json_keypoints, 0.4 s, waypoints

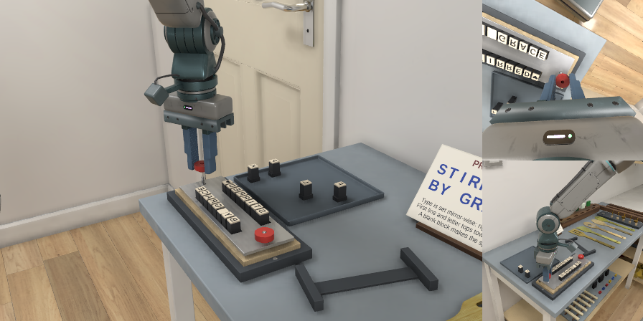R 499 119 68, -1 0 -100, -58 81 1, 26. Base. Camera 283 -721 440, 30 87 -39, 94 -34 -5
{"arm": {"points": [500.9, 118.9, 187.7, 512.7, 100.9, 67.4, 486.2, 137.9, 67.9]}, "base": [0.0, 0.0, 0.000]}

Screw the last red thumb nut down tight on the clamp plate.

{"arm": {"points": [502.0, 117.0, 185.4, 506.4, 109.4, 65.3, 494.8, 125.7, 65.5]}}
